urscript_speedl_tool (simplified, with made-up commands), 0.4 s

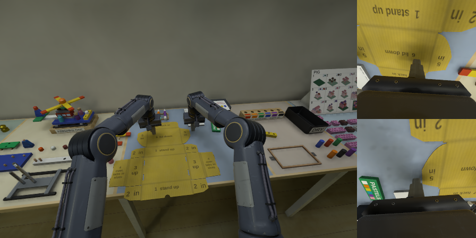R 84 578 645, 1 98 18, -99 3 -11, 0. L -139 572 610, 7 98 18, -99 9 -10, 0. Base. Camera 612, 0 62 79, 100 0 0

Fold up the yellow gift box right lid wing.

right: speedl(in_tool([0.010, 0.000, 0.052, 0.00, 0.00, 0.00]), a=5)
right: rq_move(255)
left: speedl(in_tool([0.013, 0.005, 0.060, 0.00, 0.00, 0.00]), a=5)
left: rq_move(255)
set_base([0.000, 0.000, 0.000])
